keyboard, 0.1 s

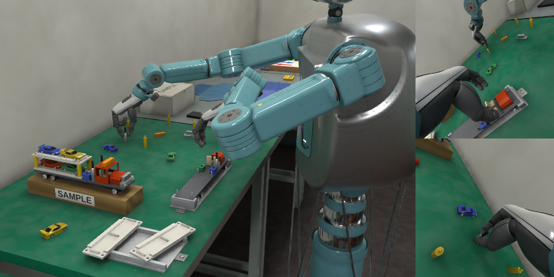R -283 554 1497, 0 100 -1, -99 0 -15, 0, tips 15 35 124, 16 56 125, 7 44 71. L 24 498 1261, 0 100 0, 93 0 -36, 61, tips 14 -9 124, 24 -85 125, 6 -85 125. Base. Camera 589, 0 36 93, 100 -1 0

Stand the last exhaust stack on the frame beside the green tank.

R> x1 L> a1 r2 s1 z3
